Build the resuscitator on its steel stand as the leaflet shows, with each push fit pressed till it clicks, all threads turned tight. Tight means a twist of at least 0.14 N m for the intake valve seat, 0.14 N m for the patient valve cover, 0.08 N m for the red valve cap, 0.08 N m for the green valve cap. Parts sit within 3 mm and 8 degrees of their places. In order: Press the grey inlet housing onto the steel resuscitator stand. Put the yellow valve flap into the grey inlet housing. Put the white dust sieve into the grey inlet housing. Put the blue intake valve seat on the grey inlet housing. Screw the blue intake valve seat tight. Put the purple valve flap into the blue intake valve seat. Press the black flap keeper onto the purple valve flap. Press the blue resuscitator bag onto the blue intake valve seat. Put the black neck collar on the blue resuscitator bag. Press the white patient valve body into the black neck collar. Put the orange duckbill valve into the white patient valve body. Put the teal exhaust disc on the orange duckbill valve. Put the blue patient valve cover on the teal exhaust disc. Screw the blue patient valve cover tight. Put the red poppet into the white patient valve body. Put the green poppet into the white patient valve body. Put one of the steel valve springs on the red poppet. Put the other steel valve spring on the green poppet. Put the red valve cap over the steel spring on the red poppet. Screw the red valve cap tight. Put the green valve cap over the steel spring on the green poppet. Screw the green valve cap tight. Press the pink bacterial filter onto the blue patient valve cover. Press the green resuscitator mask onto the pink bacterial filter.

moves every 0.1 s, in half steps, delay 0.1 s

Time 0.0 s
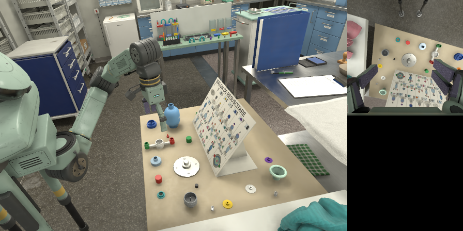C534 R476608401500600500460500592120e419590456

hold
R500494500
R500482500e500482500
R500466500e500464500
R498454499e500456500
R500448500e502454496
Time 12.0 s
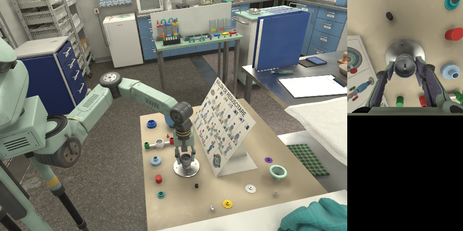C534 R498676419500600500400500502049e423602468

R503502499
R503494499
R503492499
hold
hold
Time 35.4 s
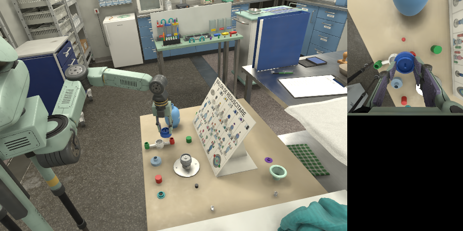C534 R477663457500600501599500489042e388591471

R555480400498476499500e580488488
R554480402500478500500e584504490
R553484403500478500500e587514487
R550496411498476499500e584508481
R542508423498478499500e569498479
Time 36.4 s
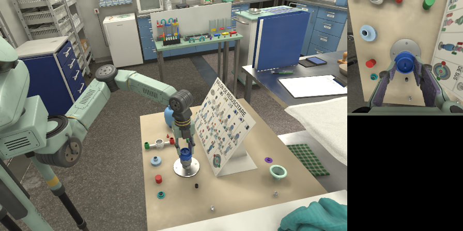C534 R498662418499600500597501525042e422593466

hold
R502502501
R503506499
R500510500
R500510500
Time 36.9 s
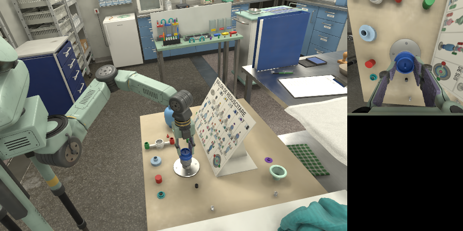C534 R498663419500600500597500525042e422593466

R500510500
R500508500
R500508500
R500506500
R500504500
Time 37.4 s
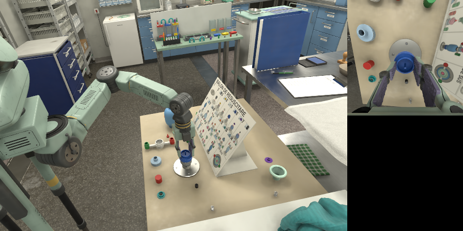C534 R498666419499600500597501525042e422594466

hold
R501504498498498499500
hold
hold
R501504498500548500500
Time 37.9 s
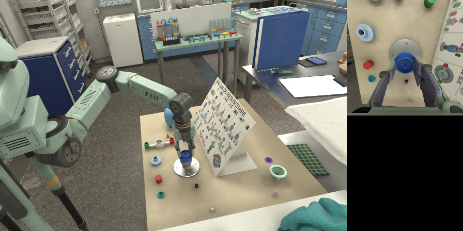C534 R498666419500600500597500526042e422594466

R500504500500596500500
R500504500498612499500
R500504500498616499500
R500504500500616500500
R500504500500616500500
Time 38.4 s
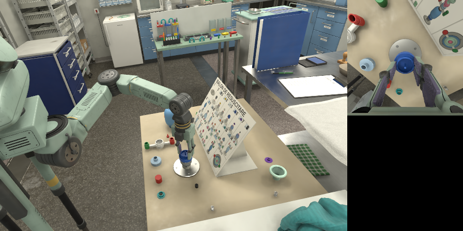C534 R498666419500600500581500442042e422599467

R500504500500616500500e498532508
R500504500500614500500
R500504500499614502500
R500504500499616502500
R500504500500616500500
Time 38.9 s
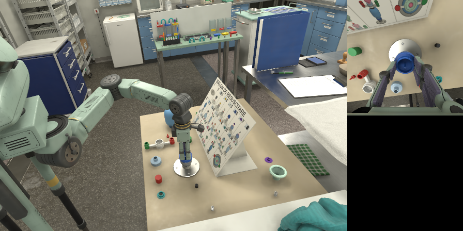C534 R498666419500600500487500401042e423605469

R502504501500618500500
R502504501499614502500
R502504501500616500500
R502504501500614500500
R502502501500614500500e504520500
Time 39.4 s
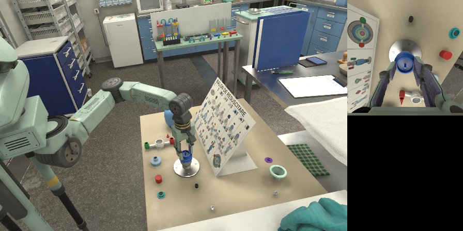C534 R498666419500600500403500476042e423610469

R502502501500614500500
R502502501500616500500
R502502501500614500500
R503502499500616500500
R503502499500616500500
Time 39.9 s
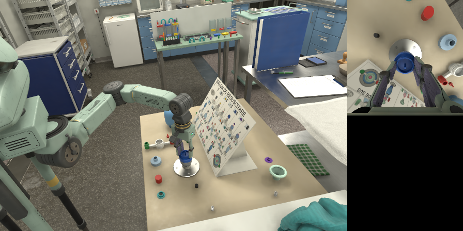C534 R498666419500600500425500567042e424613469

R503502499500616500500
R503502499500614500500
R503502499500606500500
R503500499500568500500
hold
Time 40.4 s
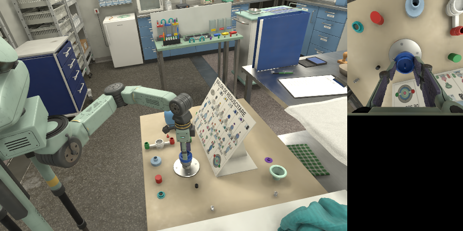C534 R498666419500600500517500599042e424616469

hold
hold
R503500499500500500510
hold
hold
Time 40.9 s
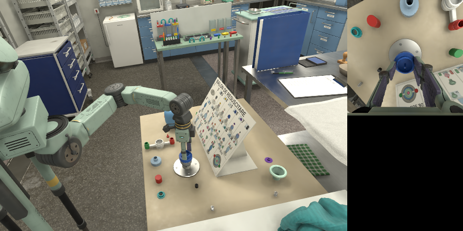C534 R498666419500600500521500598046e424616469

hold
R499500502500474500500e500504500
R499500502500428500500
R500502500500394500500
R500500500500384500500
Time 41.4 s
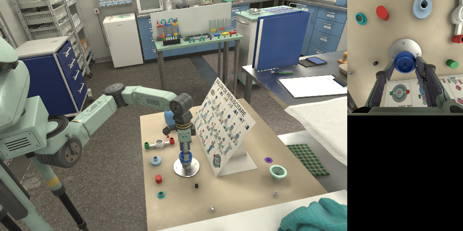C534 R499666419500600500485500599052e424616469

R500500500500384500500
R499500502500384500500e497494501
R499500502500384500500
R500500500500384500500
R500500500500384500500
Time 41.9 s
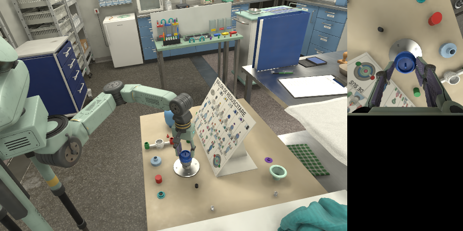C534 R498666419500600500405500531052e424613469

R500500500500384500500
R497500501500384500500
R497500501500382500500e498490499
R500500500500382500500
R500500500500384500500
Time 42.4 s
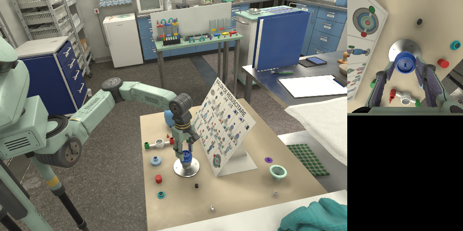C534 R498666419500600500430500428052e423609469

R498500499500386500500
R498500499500382500500
R500498500500382500500
R500500500500382500500
R500500500500384500500e499486497
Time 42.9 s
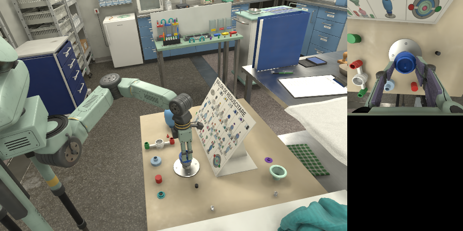C534 R498666419500600500532500405052e422604468

R501500498500382500500
R501500498500382500500
R500500500500384500500
R500500500500384500500
R500500500500382500500
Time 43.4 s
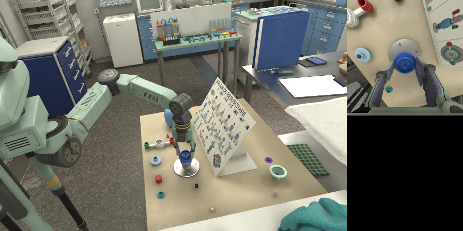C534 R498666419500600500599500486052e422598467

R502500501500408500500
R500498500500458500500
hold
hold
hold
R500500500500500500485
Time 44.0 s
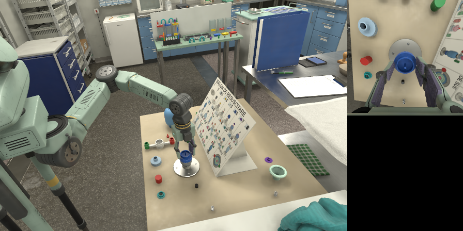C534 R498666419500600500593500538052e422593466

hold
hold
hold
hold
hold
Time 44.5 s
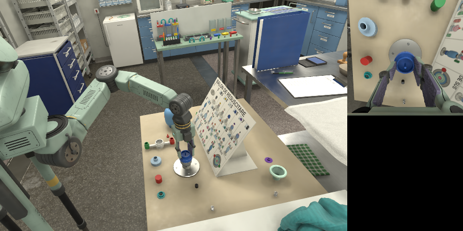C534 R498666419500600500593500538042e422593466

R502502501500500500492
hold
R500502500500526500500
R500502500500574500500e501524507
R500502500500606500500
